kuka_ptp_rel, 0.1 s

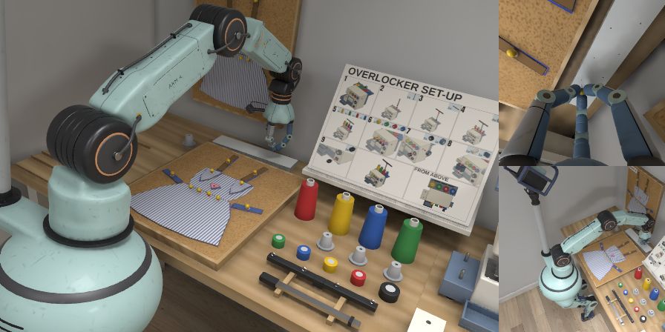R joints 6 51 62 1 60 -5, 622 -67 47, -1 0 -100, 100 -3 -1, 6, tips 0 -10 147, 10 6 146, -9 5 147. Torso joints 262. Base. Camera -525 -574 668, 78 40 -49, 50 -86 9

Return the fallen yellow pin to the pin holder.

PTP_REL {A1 -0.10, A2 -2.62, A3 4.71, A4 -0.16, A5 -2.55, A6 0.16}
GRIP(0.0)
